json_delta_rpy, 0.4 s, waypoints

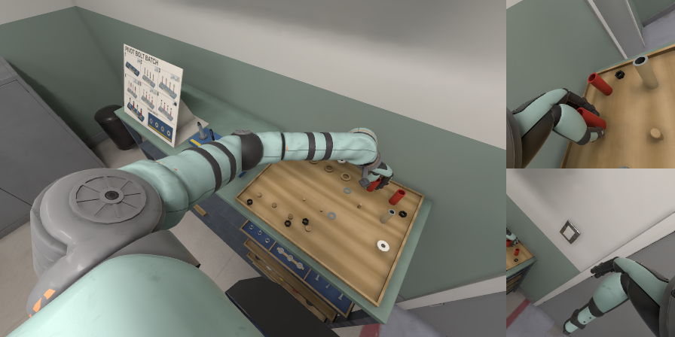R 406 -353 507, 0 0 -100, 100 0 0, 81, tips 13 -10 103, 18 89 104, 3 90 105. L 593 25 31, 0 0 -100, -72 70 0, 16, tips 13 -24 104, 20 -52 106, 6 -53 105. Base. Head 40 47. Camera 100 50 582, 45 44 -77, 64 -76 -6

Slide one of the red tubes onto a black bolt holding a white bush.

{"right": {"position": {"x": -0.1, "y": -0.1, "z": 0.0}}, "left": {"position": {"x": -9.9, "y": 33.4, "z": 44.3}, "rotation": {"roll": 0.0, "pitch": 0.0, "yaw": 0.1}, "grip": 0.01, "thumb": {"thumb_x": 0.5, "thumb_y": -5.3, "thumb_z": -1.0}, "index": {"index_x": -0.6, "index_y": 3.8, "index_z": -0.9}, "middle": {"middle_x": -0.1, "middle_y": 1.6, "middle_z": -0.4}}, "base": {"forward": 0.1, "left": -0.2, "turn_left": 0.0}}
